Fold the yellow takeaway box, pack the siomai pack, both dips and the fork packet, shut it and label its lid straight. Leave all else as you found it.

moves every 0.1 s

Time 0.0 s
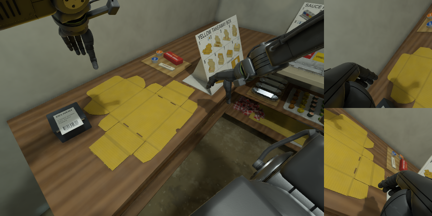C546 R553591359500600500447500585081t513490603i518589604m503590605r489590602l476588586e581492293 L452551350500600500553500415080t513510603i518411604m503410605r489410602l476412586e423515266 E468546

R500499499 L500499498
R500497499 L500497498
R500490498e500492502 L500490498e501492501
R500481498e500483501 L499481498e501483501
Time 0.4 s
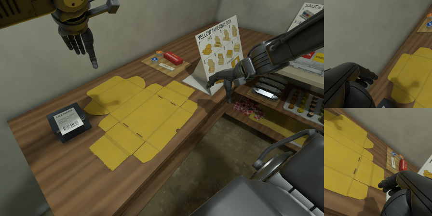C546 R553591359500600500447500585081t513490603i518589604m503590605r489590602l476588586e580492293 L452551350500600500553500415080t513510603i518411604m503410605r489410602l476412586e423516266 E468546

R500472498e498474500 L499473498e501476501
R500469498e494471500 L500469498e502474501
R499470499e495472501 L500470498e502474501
R499473499e498474502 L500473499e502475501
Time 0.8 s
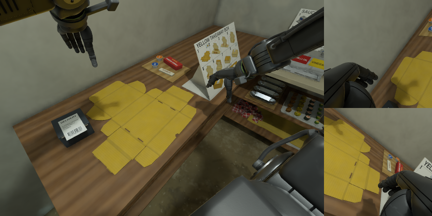C546 R553590360500600500447500585081t513490603i518589604m503590605r489590602l476588586e579492293 L452550350500600500553500415080t513510603i518411604m503410605r489410602l476412586e423516266 E468546

R499474499e500475502 L500474499e501475501
R500475499e502476502 L500475499e500475501
R500480498e506480504 L500480498e499477501
R500488498e506489504 L499488498
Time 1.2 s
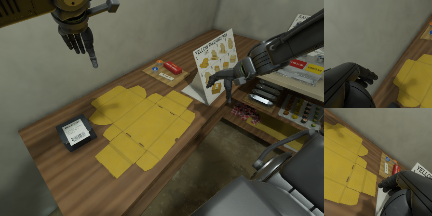C546 R553591359500600500447500585081t513490603i518589604m503590605r489590602l476588586e580492293 L452551350500600500553500415080t513510603i518411604m503410605r489410602l476412586e423516266 E468546

Re503496503
hold
hold
hold
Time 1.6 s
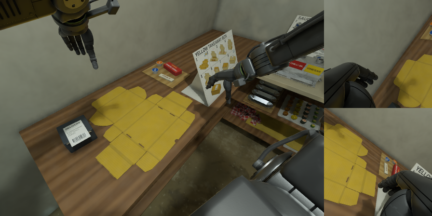C546 R553591359500600500447500585081t513490603i518589604m503590605r489590602l476588586e581492293 L452551350500600500553500415080t513510603i518411604m503410605r489410602l476412586e423515266 E468546

R502499501501502501500
R507500505503504502500
R512501510505507504500
R516504515506510505500
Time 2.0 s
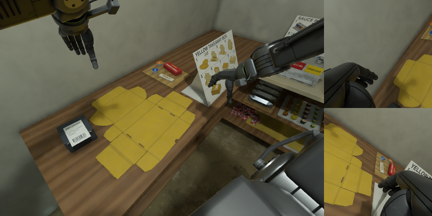C546 R556592362497600503452495588081t513490603i518589604m503590605r489590602l476588586e585494293 L452551350500600500553500415080t513510603i518411604m503410605r489410602l476412586e423515266 E468546

R519508518506513506500
R519514521506515507500
R516522522505516508500e547555502
R509530523503516509500e545567507
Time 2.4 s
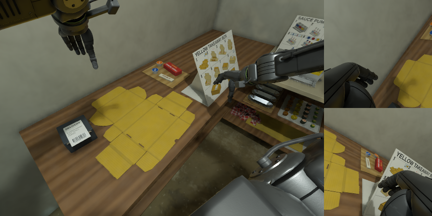C546 R562596369490599510467487593081t513490603i518589604m503590605r489590602l476588586e599508292 L452551350500600500553500415080t513510603i518411604m503410605r489410602l476412586e423515266 E468546

R497538523500515510500e539578513 L500500498
R481544522497513509500e527584521
R461546521494510508500e513590530
R440544519492506506500e497589539
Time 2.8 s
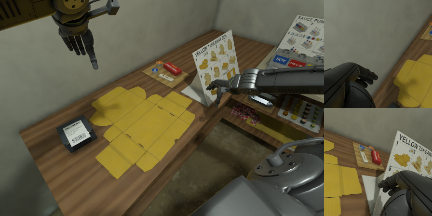C546 R554613379479597508486489598081t513490603i518589604m503590605r489590602l476588586e610536298 L452551350500600500553500415080t513510603i518411604m503410605r489410602l476412586e422515266 E468546

R420537516492501504500e478583546
R405527511492496502500e461573552
R395516505492492498500e447558554
R391505498494487494500e436542554
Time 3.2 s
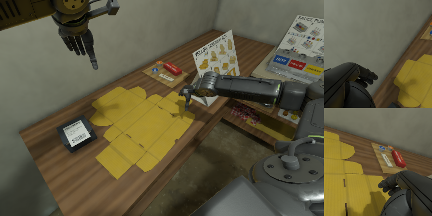C546 R522623382478597496481500598081t513490603i518589604m503590605r489590602l476588586e599562315 L452551350500600500553500415080t513510603i518411604m503410605r489410602l476412586e423515266 E468546

R394497491496484489500e427526552
R403490485499483486500e425513545
R414483482501483483500e425500538
R426478481503484483500e431493529
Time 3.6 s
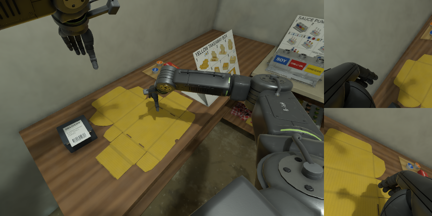C546 R489620377497600491462507592081t513490603i518589604m503590605r489590602l476588586e574569331 L452551350500600500553500415080t513510603i518411604m503410605r489410602l476412586e423515266 E468546

R438476482505486484500e437487522
R450476483506488486500e447486515 L500499498
R462478486506491488500e457485510
R474483489505493491500e468488506
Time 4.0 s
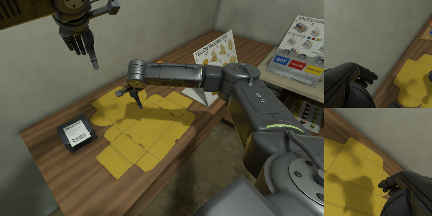C546 R473612372514599498451509587081t513490603i518589604m503590605r489590602l476588586e555564338 L452551350500600500553500415080t513510603i518411604m503410605r489410602l476412586e424515266 E468546

R485489493503496495500
hold
hold
hold
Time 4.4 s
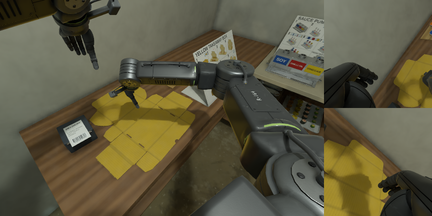C546 R470611371517598501449509585081t513490603i518589604m503590605r489590602l476588586e550562339 L453551350500600500553500415080t513510603i518411604m503410605r489410602l476412586e423515266 E468546

hold
hold
R499498497
hold
hold
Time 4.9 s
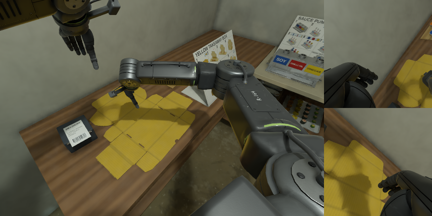C546 R470611371517598500449509585081t513490603i518589604m503590605r489590602l476588586e550562339 L452551350500600500553500415080t513510603i518411604m503410605r489410602l476412586e423515266 E468546

hold
hold
B498495502
B496486506
B493477510
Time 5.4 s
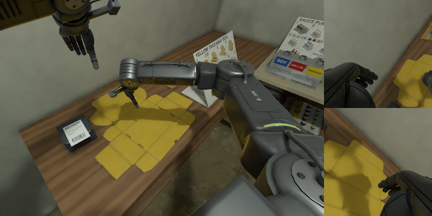C546 R471610371518598501449509585081t513490603i518589604m503590605r489590602l476588586e551562338 L453551350500600500553500415080t513510603i518411604m503410605r489410602l476412586e424515266 E468546

R504499500500500500500 B491469514
B488461517
B487454520
B485448523
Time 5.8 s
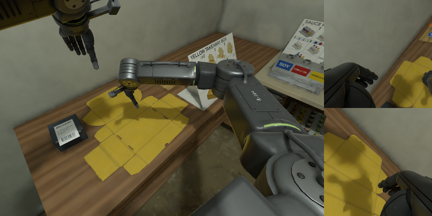C546 R471610371518598501449509585081t513490603i518589604m503590605r489590602l476588586e549562338 L453551350500600500553500415080t513510603i518411604m503410605r489410602l476412586e421515266 E468546

B484443525
B483440527
B483438527
B482437527
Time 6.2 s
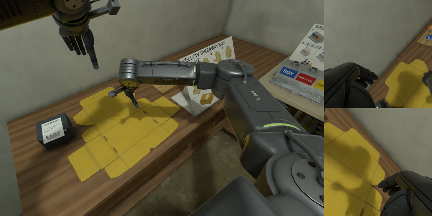C546 R470610371518598501449509585081t513490603i518589604m503590605r489590602l476588586e548562337 L452551350500600500553500415080t513510603i518411604m503410605r489410602l476412586e420515266 E468546

B482438527
B483440527
B484443525
B485448523
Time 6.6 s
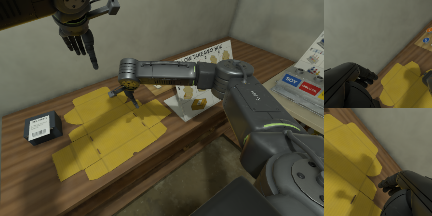C546 R470610371518598500449509585081t513490603i518589604m503590605r489590602l476588586e549562339 L452551350500600500553500415080t513510603i518411604m503410605r489410602l476412586e423515266 E468546

B487455520
R499499498 B489462517
B491469513
B493477510
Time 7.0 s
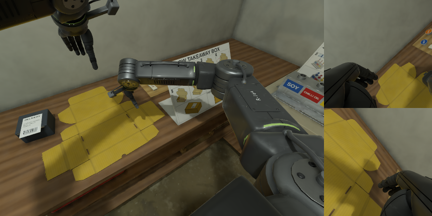C546 R470611371518598500449509585081t513490603i518589604m503590605r489590602l476588586e549562338 L452551350500600500553500415080t513510603i518411604m503410605r489410602l476412586e422515265 E468546

B496487506
hold
hold
hold
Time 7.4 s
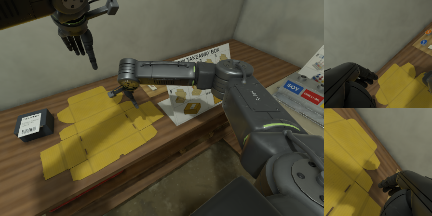C546 R470611371518598501449509585081t513490603i518589604m503590605r489590602l476588586e550562339 L452551350500600500553500415080t513510603i518411604m503410605r489410602l476412586e423515266 E468546

hold
hold
hold
hold
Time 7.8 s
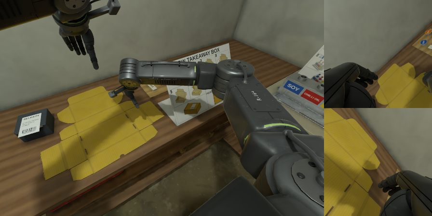C546 R470611371518598500449509585081t513490603i518589604m503590605r489590602l476588586e550562338 L452551350500600500553500415080t513510603i518411604m503410605r489410602l476412586e423515266 E468546

hold
hold
E512503
E538511
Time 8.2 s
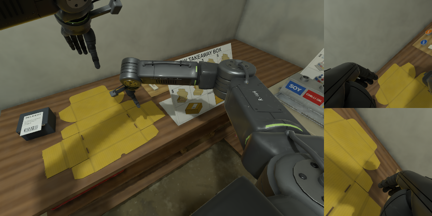C546 R474610372518598500451509587081t513490603i518589604m503590605r489590602l476588586e553562338 L455551351500600500551500414080t513510603i518411604m503410605r489410602l476412586e424515268 E470546

E569519
E590525
E591525
E570520
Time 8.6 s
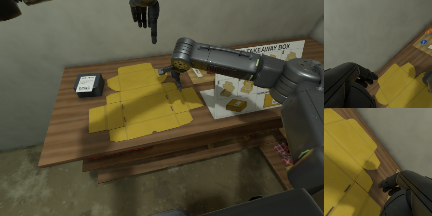C552 R524609374517598494484509598081t513490603i518589604m503590605r489590602l476588586e586560315 L500550361500600500518500402080t513510603i518411604m503410605r489410602l476412586e442513294 E490552

hold
hold
hold
hold
hold
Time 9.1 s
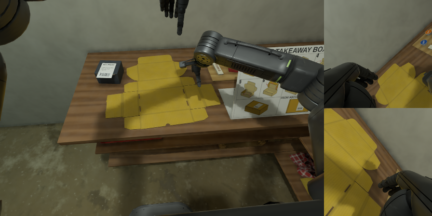C554 R537608372516598492493509599081t513490603i518589604m503590605r489590602l476588586e594559307 L512549362500600500509500400080t513510603i518411604m503410605r489410602l476412586e448513300 E495553

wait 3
Li501500500r500507501l500501501
Lm501500500r500532497l501517506
Li502500500m502500500r501553476l505544499
Lr502546460l506553476
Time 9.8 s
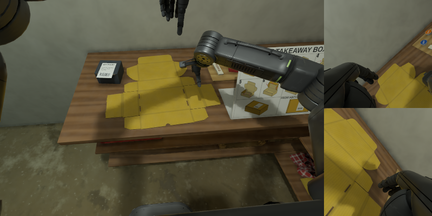C554 R537608372516598492493509599081t513490603i518589604m503590605r489590602l476588586e594559307 L512549362500600500509500400080t513510603i519411604m505410605r491455590l480444590e448513300 E495553

Lr501523459l504535460
hold
Lr500500493l500500485
Lr501500498l501500498
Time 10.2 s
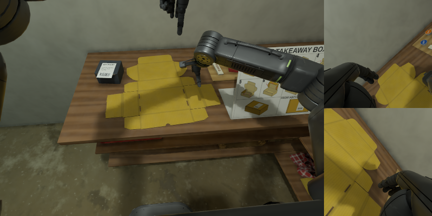C554 R537608372516598492493509599081t513490603i518589604m503590605r489590602l476588586e594559307 L512549362500600500509500400080t513511603i520411604m505410605r491467558l482468552e448513300 E495553

R501502501 L491508500500501500500r501500498l501500498e494500500
R504506505e499496501 L477522503499503501500e480505502
R507510509500499500500e498495502 L464536506499504502500
R508512511e499497501 L458543508499505502500
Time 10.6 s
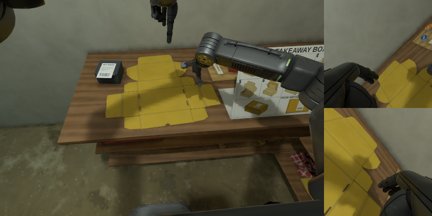C554 R539611374516598492493509599081t513490603i518589604m503590605r489590602l476588586e593559307 L504557363498600499505499400080t513511603i520411604m505410605r492467556l483468551e442514300 E495553

R508513512 L456545508498505502500
R509513511501499500500 L457544508498505502500
R509513511501498500500 L457544508498505502500
R509513511 L458545508499505502500
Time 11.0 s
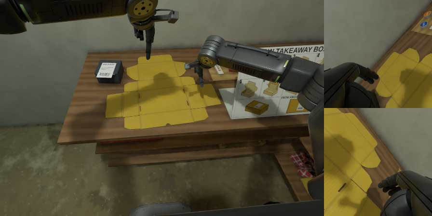C554 R543615379516598493491509599081t513490603i518589604m503590605r489590602l476588586e593559307 L489573366496600497499497400080t513511603i520411604m505410605r492467556l483468551e429521301 E495553

R509513511 L457545508499505502500e471523499
R509513511500499499500 L457545508498505502500e474522498
R509512511e493510502 L457544508498505502500e476522497
R509513511 L458544508498505502500
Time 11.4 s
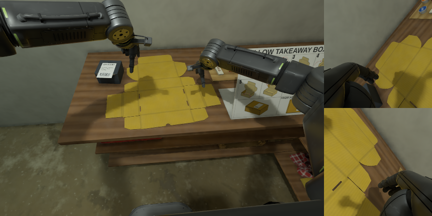C554 R546621383517598493490509599081t513490603i518589604m503590605r489590602l476588586e592562307 L474590370493600495493495400080t513511603i520411604m505410605r492467556l483468551e419530300 E495553

R509513511501499500500 L458544508499505502500
R509513512501498500500 L458545508499505502500
R509513511 L457545507499505502500
R509513511 L457545508499505502500e486525496
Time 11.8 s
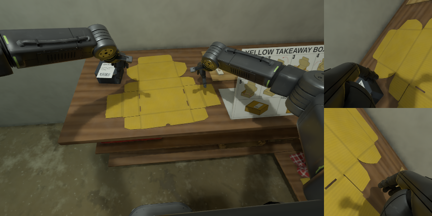C554 R549626388517598493488509599081t513490603i518589604m503590605r489590602l476588586e590565308 L459606373490599494486493401080t513511603i520411604m505410605r492467556l483468551e411539298 E495553

R509513511500499500500 L459545508499504502500e490525497
R509513511 L462547509499504501500e495525499
R509513511500499500500 L468551509500503501500
R509512511501499500500 L476554509
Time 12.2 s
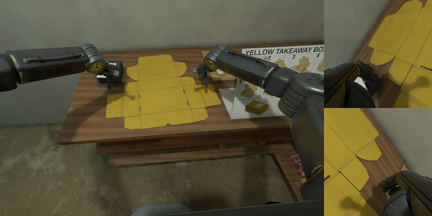C554 R552630392517598493487509599081t513490603i518589604m503590605r489590602l476588586e587567309 L446623376489599493482491402080t513511603i520411604m505410605r492467556l483468551e408548297 E495553

R508510509 L485546507
R505506505501499500500 L493527504
L498510501
hold
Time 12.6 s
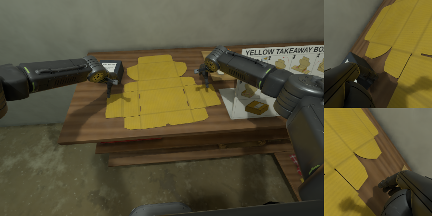C554 R554633394517598494486509599081t513490603i518589604m503590605r489590602l476588586e585569309 L443633378488599494482491402080t513511603i520411604m505410605r492467556l483468551e410555298 E495553

L501499498500500500500
hold
hold
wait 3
R501498498 L500498498
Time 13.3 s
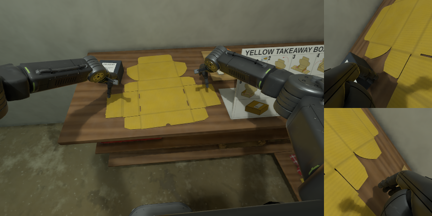C554 R554633394517598494486509599081t513490603i518589604m503590605r489590602l476588586e585569309 L444633378488599493482491402080t513511603i520411604m505410605r492467556l483468551e410555298 E495553

hold
hold
L500499498
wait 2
R499517498 L501516498
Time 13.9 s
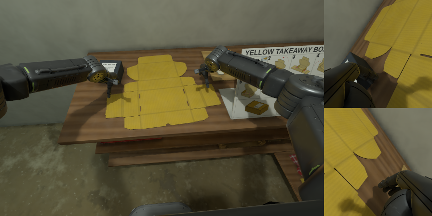C554 R554632394517598494486509599081t513490603i518589604m503590605r489590602l476588586e586569309 L444632378488599493482491402080t513511603i520411604m505410605r492467556l483468551e410555298 E495553

R499532498 L501532498
R498538498 L502538497e514522505
R498530498 L503530498
R497517495 L505517496
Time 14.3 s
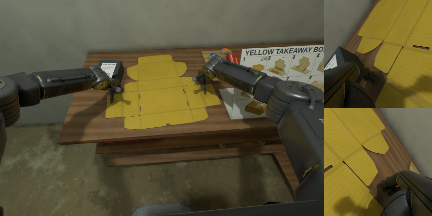C554 R554644394517598493486509599081t513490603i518589604m503590605r489590602l476588586e582574309 L444644378489599493482491402080t513511603i520411604m505410605r492467556l483468551e413561299 E495553

R497506492 L505507494
R495501491 L506501492
R496500490 L506501491
R497500482 L506501482500501500500
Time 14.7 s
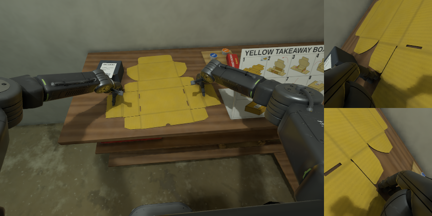C554 R552646392517598494486508599081t513490603i518589604m503591605r489590602l476588586e583575309 L446645376488599494482492402080t513511603i520411604m505409605r492467556l483468551e414562300 E495553

R500500471499502500500e523496490 L504501471499502500500
R501500462 L503500462499503500500m501503501
R501500459499502500500m501497501 L502500458499503500500
R501500459499502500500 L500500458499503500500m501504501
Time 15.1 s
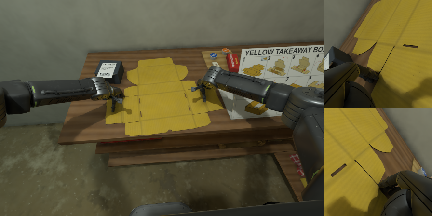C554 R552646383517598494488508599081t513490603i518590604m503591605r489590602l476588586e592574304 L447645367488599495480492402080t513511603i520411604m505408605r492467556l483468551e406561295 E495553

R501500460499503500500 L499501460m501504501e480496486
R500500461 L498501461499502500500
R499500461499502500500m500498500 L497501462
R498500462i500498501e515498488 L494501462
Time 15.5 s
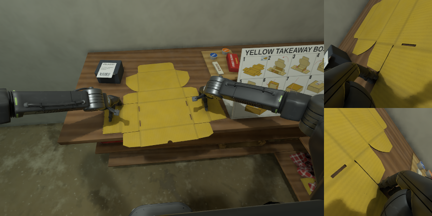C554 R552645368517598494490507599081t513490603i518590604m504590605r489590602l476588586e600574298 L447645352488599496477493403080t513511603i520410604m506410605r492467556l483468551e398559289 E495553

R496500462e513498489 L492501463498501500500
R495500463499501500500e511498490 L488501467
R493500464m500501500 L484501472
R489500469499501500500 L479501478i501502500
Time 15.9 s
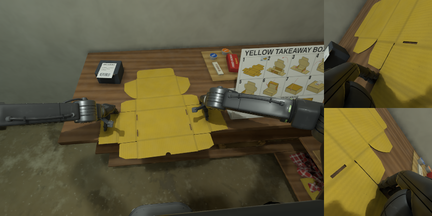C554 R551646355517598494492507599081t513490603i517589604m504589605r489590602l476588586e605574294 L444645341488599495476493403080t513511603i520410604m506410605r492467556l483468551e391560282 E495553

R484500474i501499500 L477501483m499502500
R479500479m500501500 L482501489i500501500
R478500484
R483500490 Lm499502501
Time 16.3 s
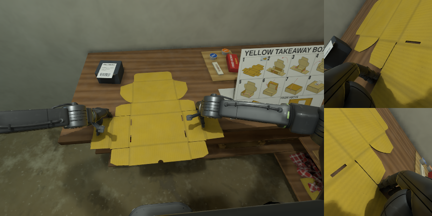C554 R545646347517598494492508599081t513490603i518589604m503590605r489590602l476588586e604576295 L438646337488599495476492403080t513511603i520412604m506410605r492467556l483468551e387559277 E495553

Li500499500
hold
Rm500499500
hold
R500497499i502499500 L499498500499500500500
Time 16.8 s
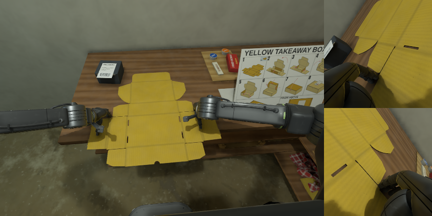C554 R543646346517598493492508599081t513490603i517589604m503590605r489590602l476588586e603577295 L437645337488599495476492403080t513511603i520411604m506410605r492467556l483468551e387559277 E495553

R501479499500498501500 L495483507499500496500m498502501
R502462496500495502500 L492469515499500491500
R499463477501487504500i500501500 L492468524498499482500m500499500
R494479455503479506500i499501500e527485477 L494479528497498474500m501498499
